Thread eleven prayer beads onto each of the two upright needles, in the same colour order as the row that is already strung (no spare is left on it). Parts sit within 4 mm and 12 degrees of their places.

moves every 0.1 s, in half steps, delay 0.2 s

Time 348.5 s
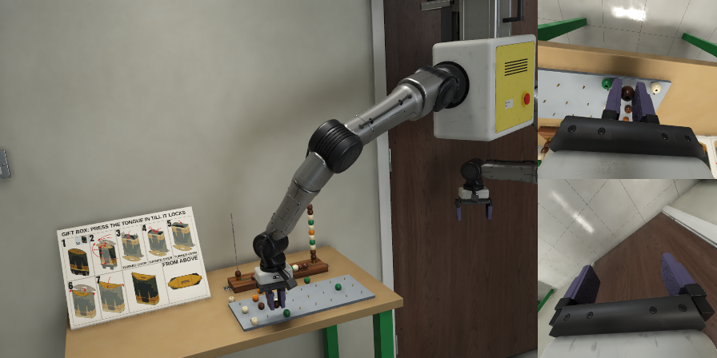C514 R672666707500600500401500514094e735610656 L488666581500600500403500478019e534556557

L468428572500528500500
L468428572502528500500
L469428574502528500500
L469428574500528500500
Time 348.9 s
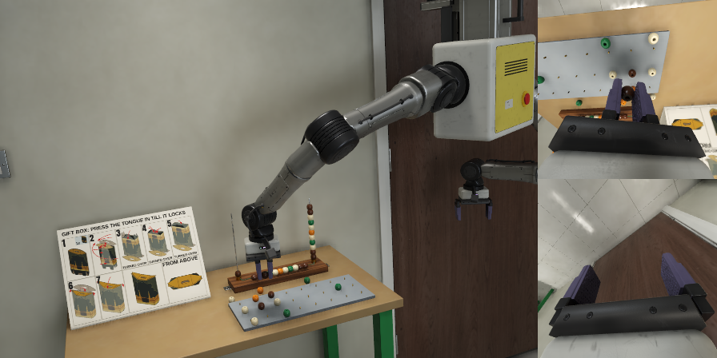C514 R672665708500600500401500514094e735610656 L480648598500600500400500500019e532552558

L469430574500528500500
L469430574500528500500
L469430574500528500500
L467432576500526500500
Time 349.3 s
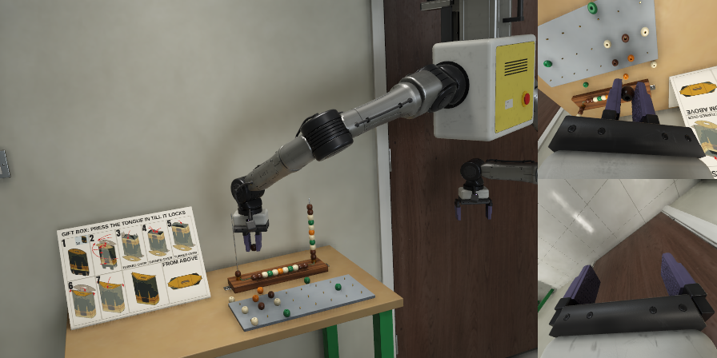C514 R672665708500600500401500514094e735610656 L474635612500600500402500518019e529552563

L467432578500526500500
L467436578500528500500e472502557
L466438580500528500500e471502565
L464446580500526500500
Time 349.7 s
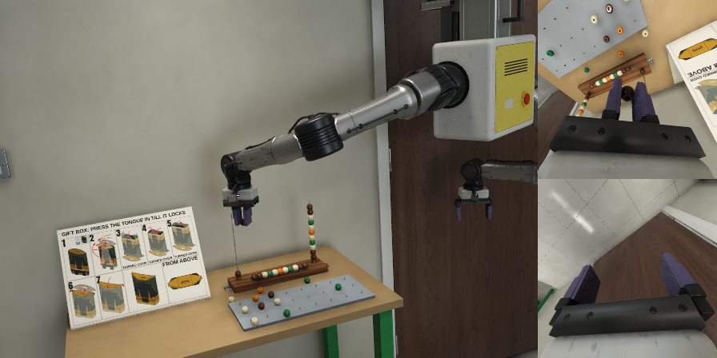C514 R672665708500600500401500514094e735610656 L467621628500600500407500538019e524554572

L467468578500520500500
L470490571500512500500
L479510550
L488520528
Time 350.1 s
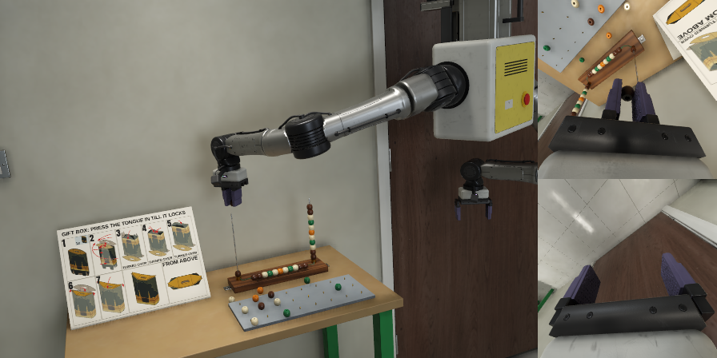C514 R672665708500600500401500514094e735610656 L459613645501600500414501551019e519556588

L495516509
L500508502
hold
hold
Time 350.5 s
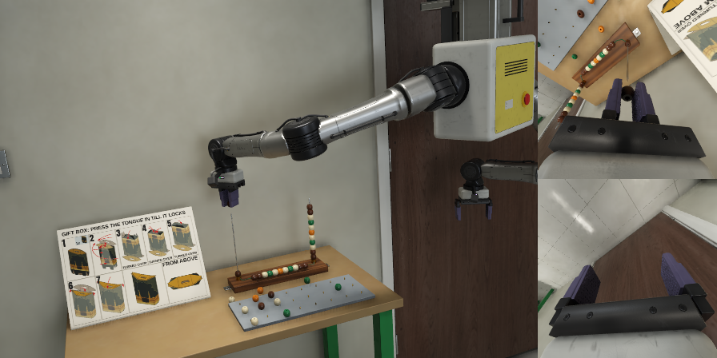C514 R672665708500600500401500514094e735610656 L458616647500600500414500551019e518558593

L500512498
L498524498
L498528500
L500526500
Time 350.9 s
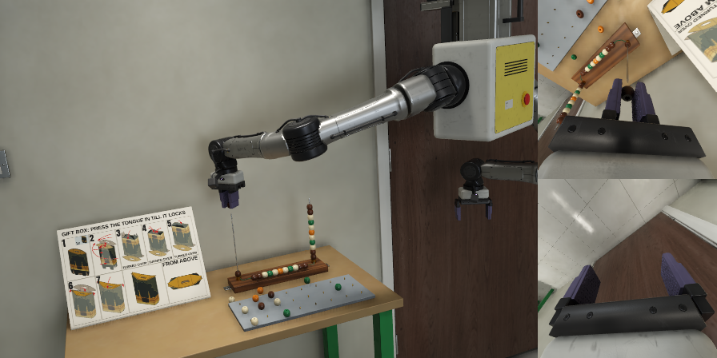C514 R672666708500600500401500514094e735610656 L458618647500600500414500551019e518559594

L500526500
L500528500
L500530500
L500530500
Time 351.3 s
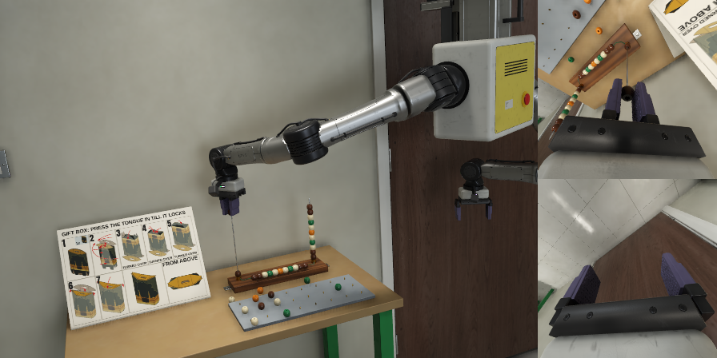C514 R672665708500600500401500514094e735610656 L458625647500600500414500551019e519561595

L500520500
hold
L500500500
hold
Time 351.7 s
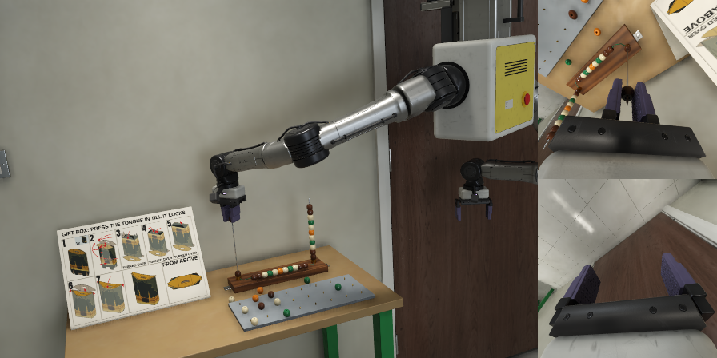C514 R672665708500600500401500514094e735610656 L458628647500600500414500551019e519563596

L500500500500500500510
L500500500500500500508
hold
hold
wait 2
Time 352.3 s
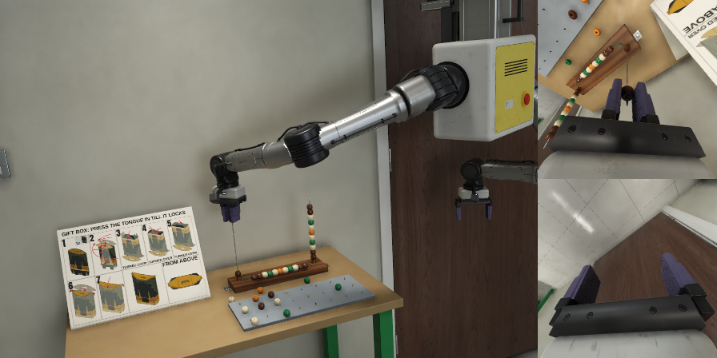C514 R672665708500600500401500514094e735610656 L458628647500600500414500551027e519563596

L498500498500500500507
L492498489
L486498476
L473496456
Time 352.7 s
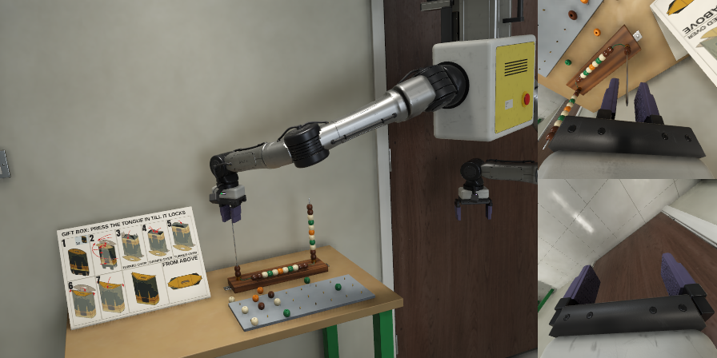C514 R672665708500600500401500514094e735610656 L458628647500600500414500551029e519563596

L471500440
L496520432
L530546431
L555560433e521500422
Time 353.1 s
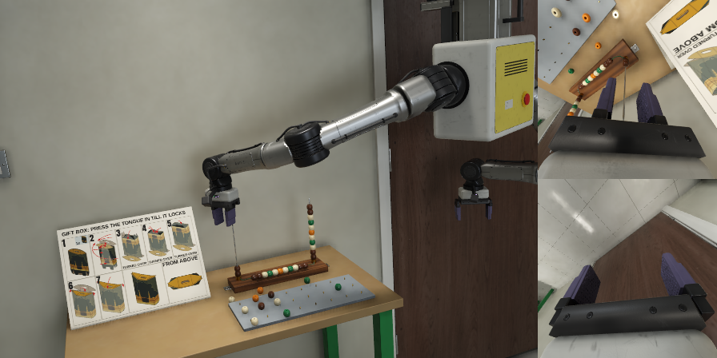C514 R672665708499600500401499514094e735610656 L454629635500600500414500551034e520563591

L562562440e523496426
L564562444e522494434
L565564446
L565566446500500500500
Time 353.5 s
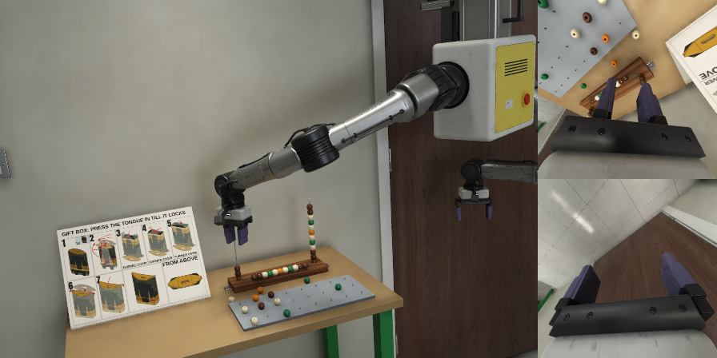C514 R672665708500600500401500514094e735610656 L466642622500600500414500551034e525562576

L565568448
L563568450
L560568453
L551568460
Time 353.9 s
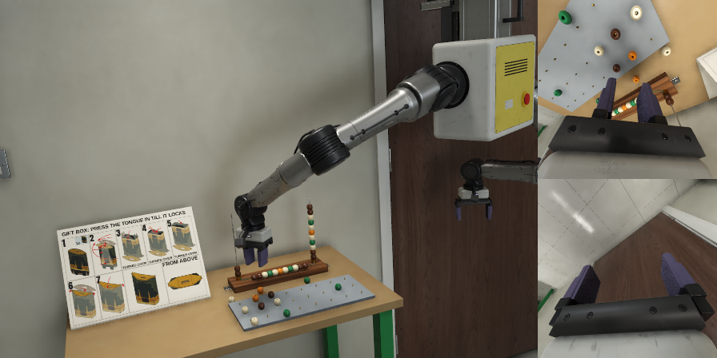C514 R672665708500600500401500514094e735610656 L480657611500600500414500551034e529562567

L540562468
L523550480
L513536490
L504518497
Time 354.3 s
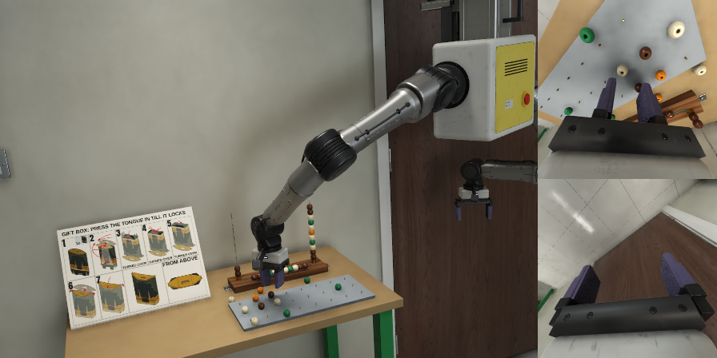C514 R672665708500600500401500514094e735610656 L489669605500600500414500551034e532566565

L500506500
hold
hold
L500508500
L502520500
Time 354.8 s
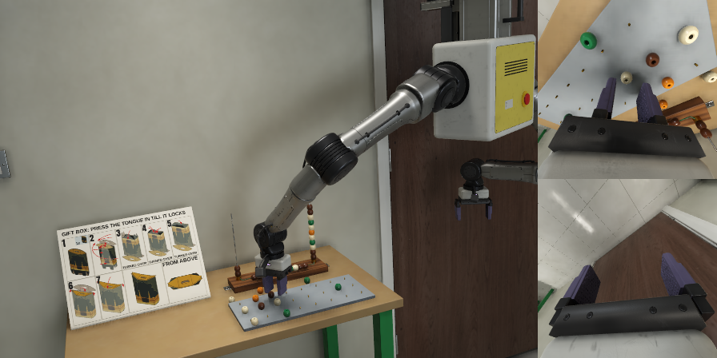C514 R672665708500600500401500514094e735610656 L489672604500600500414500551034e532568566

L502534500
L502540500500500500481
L502536500
L502526498
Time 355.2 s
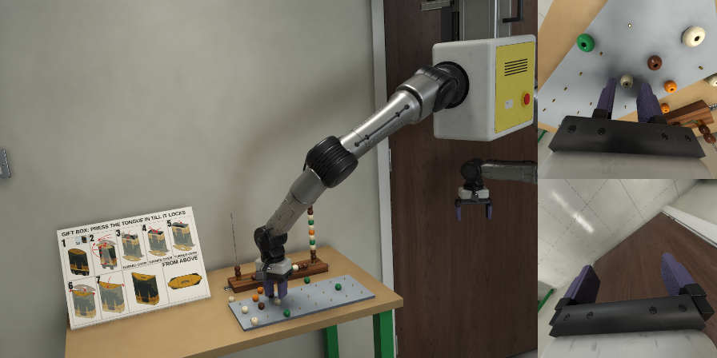C514 R672665708500600500401500514094e735610656 L489677604500600500414500551034e533572569

L500514500
L500504500
hold
hold
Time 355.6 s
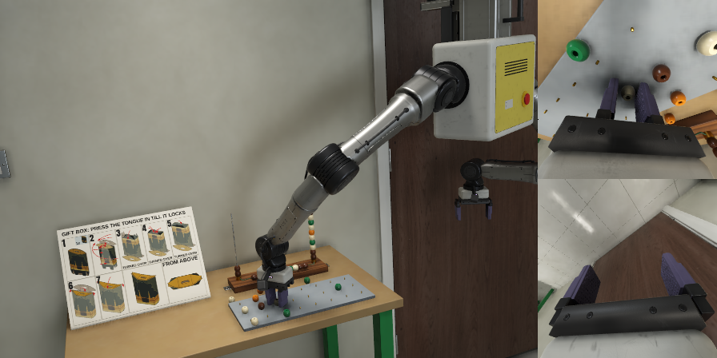C514 R672665708500600500401500514094e735610656 L490682604500600500414500551020e533575570

hold
L500498500
L500486500
L498468500
L494444503
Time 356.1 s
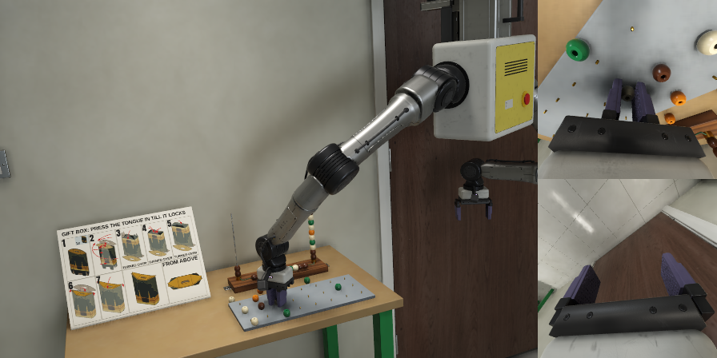C514 R672665708500600500401500514094e735610656 L490681604500600500414500551019e533574570

L491426509
L483414523
L473408538
L467408550e484460502
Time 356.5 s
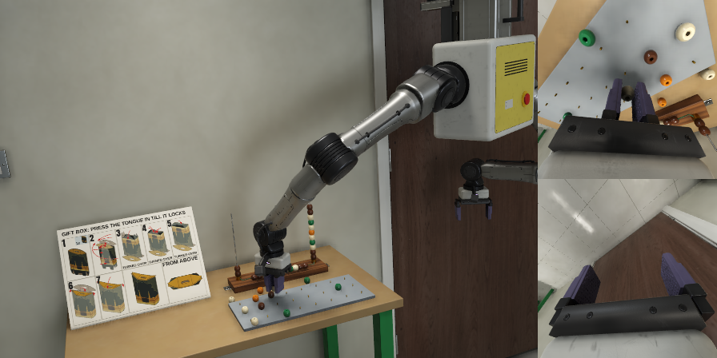C514 R672666707500600500401500514094e735610656 L488666606500600500414500551019e531565565

L465408552
L465408550
L465410550
L465410552
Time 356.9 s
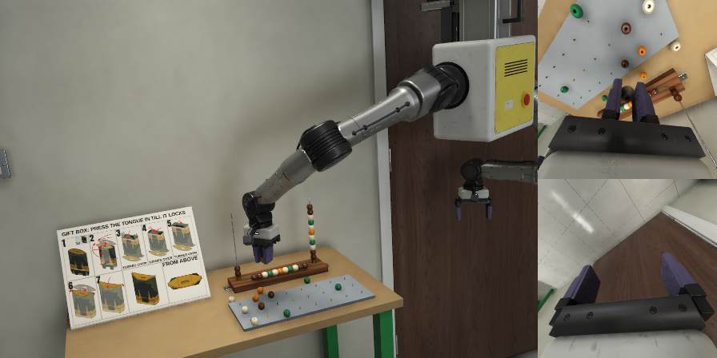C514 R672665708500600500401500514094e735610656 L480647617500600500414500551019e528558566

L464412554
L462414554
L460416557
L459420561
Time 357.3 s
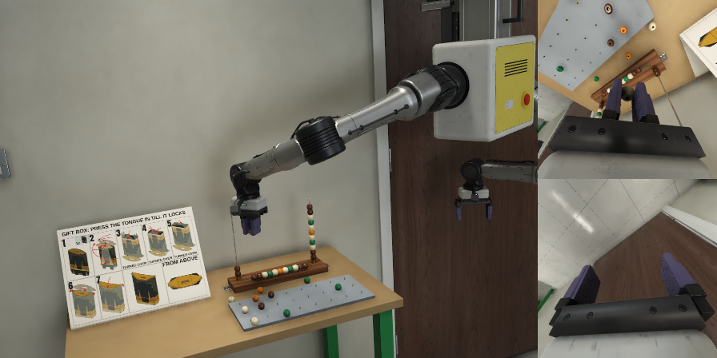C514 R672665708500600500401500514094e735610656 L473628628500600500414500551019e525556571

L455428565
L454454568
L457484565
L471510547
